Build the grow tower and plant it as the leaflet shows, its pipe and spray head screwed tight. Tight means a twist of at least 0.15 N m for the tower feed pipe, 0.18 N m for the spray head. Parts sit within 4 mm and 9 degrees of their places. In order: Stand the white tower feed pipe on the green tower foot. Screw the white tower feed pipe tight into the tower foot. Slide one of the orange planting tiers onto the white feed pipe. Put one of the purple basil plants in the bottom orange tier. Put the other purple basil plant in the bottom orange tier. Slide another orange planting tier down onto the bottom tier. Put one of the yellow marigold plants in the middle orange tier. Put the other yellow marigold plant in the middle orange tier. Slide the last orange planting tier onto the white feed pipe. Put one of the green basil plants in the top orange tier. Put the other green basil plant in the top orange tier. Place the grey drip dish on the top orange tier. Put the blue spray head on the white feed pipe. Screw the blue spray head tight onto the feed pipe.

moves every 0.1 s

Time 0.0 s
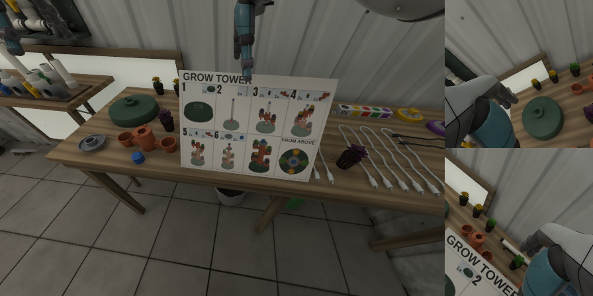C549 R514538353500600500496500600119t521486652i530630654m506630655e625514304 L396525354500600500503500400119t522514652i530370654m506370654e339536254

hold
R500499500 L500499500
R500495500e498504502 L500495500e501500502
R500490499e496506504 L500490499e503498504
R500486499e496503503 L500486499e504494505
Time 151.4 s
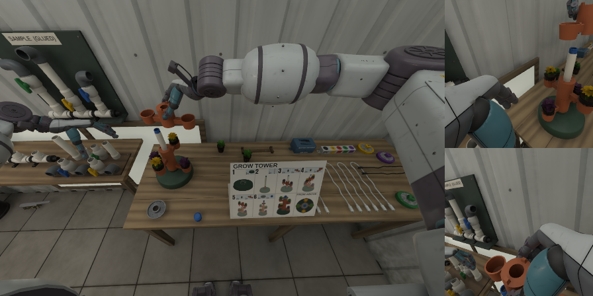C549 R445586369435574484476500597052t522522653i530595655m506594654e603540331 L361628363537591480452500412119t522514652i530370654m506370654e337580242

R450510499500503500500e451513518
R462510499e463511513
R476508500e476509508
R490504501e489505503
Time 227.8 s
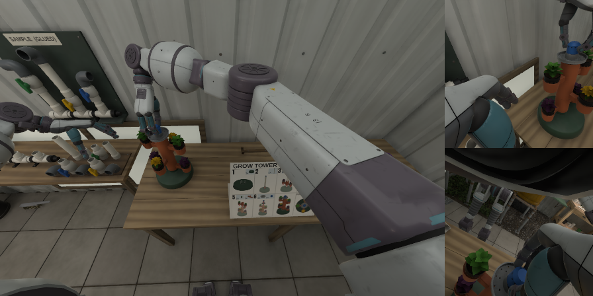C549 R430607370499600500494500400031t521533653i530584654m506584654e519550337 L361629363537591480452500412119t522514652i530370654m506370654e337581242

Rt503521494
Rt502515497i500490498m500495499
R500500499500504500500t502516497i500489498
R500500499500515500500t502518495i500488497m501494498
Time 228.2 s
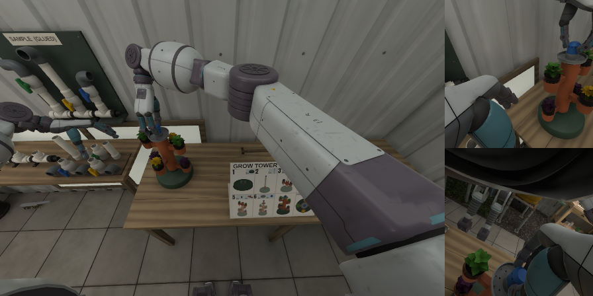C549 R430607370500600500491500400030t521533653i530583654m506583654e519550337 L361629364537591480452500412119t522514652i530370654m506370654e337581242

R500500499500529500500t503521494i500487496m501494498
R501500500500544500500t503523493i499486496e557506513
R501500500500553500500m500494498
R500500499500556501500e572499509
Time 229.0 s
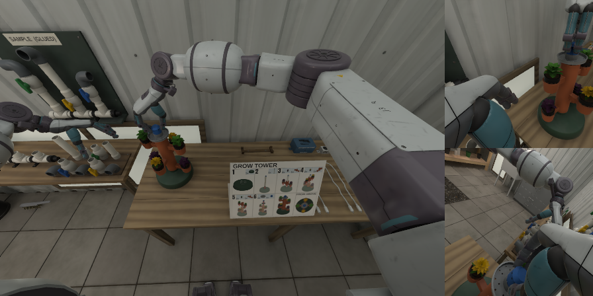C549 R430607369501600500402501480029t522533653i530583654m506583654e559544342 L361628364537591480453500412119t522514652i530370654m506370654e336580242

R499499500501536501500e521460498
R499499501501532501500
R499499501500530501500
R499499501500530501500
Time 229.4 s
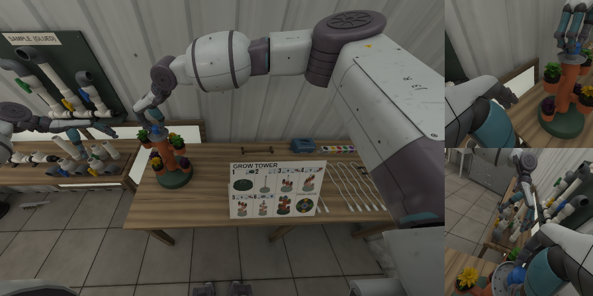C549 R430607368500600499403500525029t522533653i530583654m506583654e564529341 L361628363537591480453500412119t522514652i530370654m506370654e336580242

R499499501501531501500e496475496
R499499501501531500500e497498499
R499499502500531500500e498519503
R499500502500534500500t501522494e495535505
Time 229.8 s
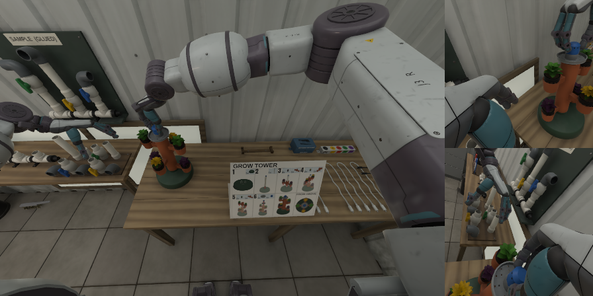C549 R429607369500600499422500562029t522533653i530583654m506583654e563526341 L361628363537591480452500412119t522514652i530370654m506370654e337580242

R500500502500543500500e486543505
R500499502501551499500
R499499503501556499500
R499499503501555499500
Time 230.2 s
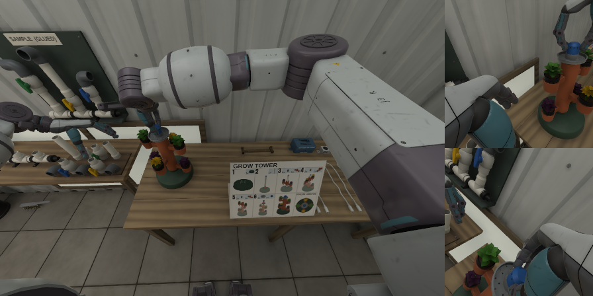C549 R429607369499600499480500598029t520533653i530582654m506583654e553538342 L361628364537591480452500412119t522514652i530370654m506370654e337580242

R501499502501544499500e456501498
R502499502501530499500
R502499502500515498500
R503499501500506499500t507523493i499488496
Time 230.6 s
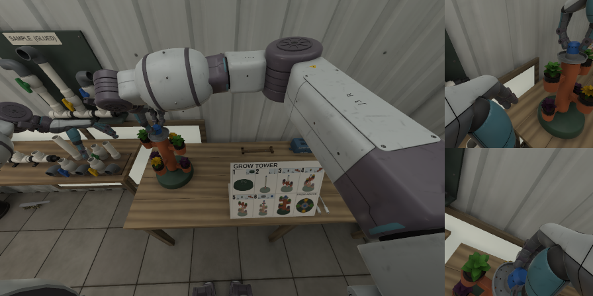C549 R429607369500600500516500599029t517533653i530581654m506583654e541539341 L361628363537591480452500412119t522514652i530370654m506370654e337580242

hold
hold
R502499501499501499500
R502499501499505499500t508532490i499483495m500491497
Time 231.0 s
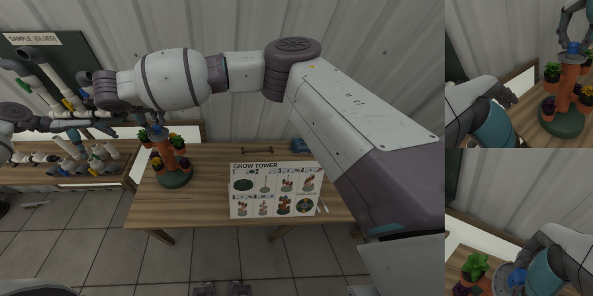C549 R429607369500600500517500599029t518533653i530581654m506583654e540539341 L361628363537591480452500412119t522514652i530370654m506370654e337580242

R503499501499510500500t509534489i499481494m500490497
R503499501500516500500t509536488i499480494m500488497e486510498
R503499501500519499500i499480493
R502500501499521499500
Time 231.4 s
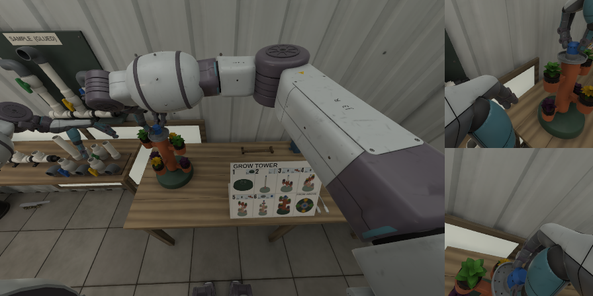C549 R429607370500600501537499593028t518533653i531580654m505582654e535542341 L361629363537591480452500412119t522514652i530370654m506370654e337580242

R502500501499522500500
R503500501499522500500t510536487m501489496
R503500501499521499500
R503500501499521499500t512537487e480505495
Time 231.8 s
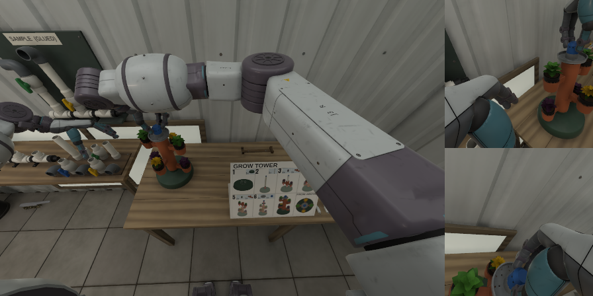C549 R429607370500600500561500579028t517533653i531580654m506582654e528545339 L361629363537591480452500412119t522514652i530370654m506370654e337580242

R503500500499521500500
R503500500499517500500
R503500500499512500500
R502500500499507499500t515537487
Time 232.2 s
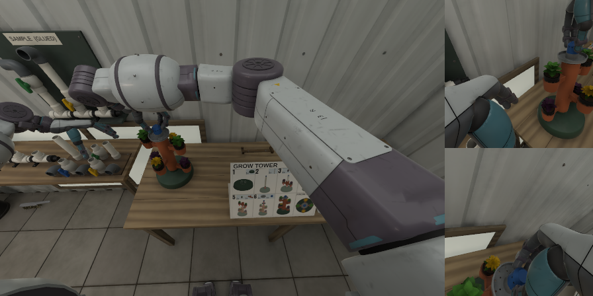C549 R429607370500600501576500565028t516533653i531579654m506582654e522547338 L361629363537591480452500412119t522514652i530370654m506370654e337581242

Re496497499
R502500499499502500500
hold
Rt517537487
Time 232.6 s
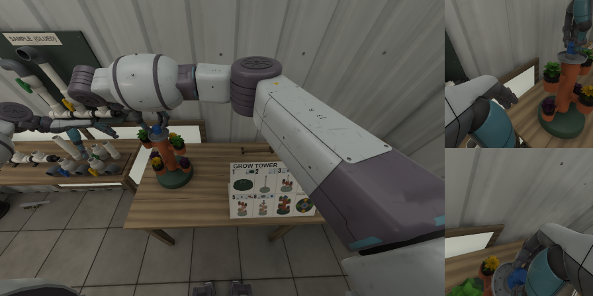C549 R429607370500600501577500564028t516533653i531579654m506582654e521547337 L361629363537591480452500412119t522514652i530370654m506370654e337581242

hold
hold
R502499500t509520495i498490497m500494498
R502498500t499500500i500499500m500499500
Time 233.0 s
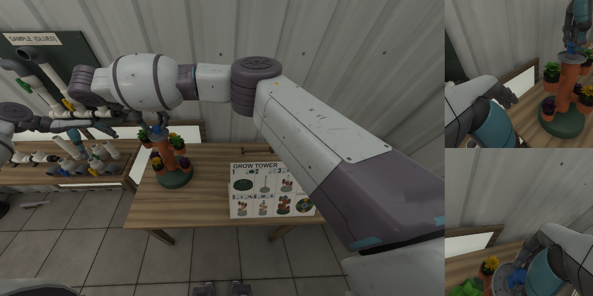C549 R429607370500600500577500564029t516532653i531580654m506583654e521547337 L361629363537591480452500412119t522514652i530370654m506370654e337581242

Ri500501500m500501500
Rt500500499
R501499499i500501500m500502500
R501498499t500501500i500501500
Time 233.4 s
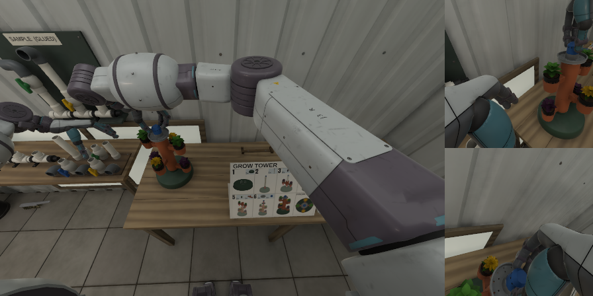C549 R429607370500600500577500564033t516529653i532582654m506584655e521547338 L361629364537591480452500412119t522514652i530370654m506370654e337580242

R501494499t501497500i500505500m500505500
R501488499t503493500i499511500m500508500e501487501
R503477499t505490500i499513500m500510500e503475501
R509469496t504493500i499509500m500508500e508467502
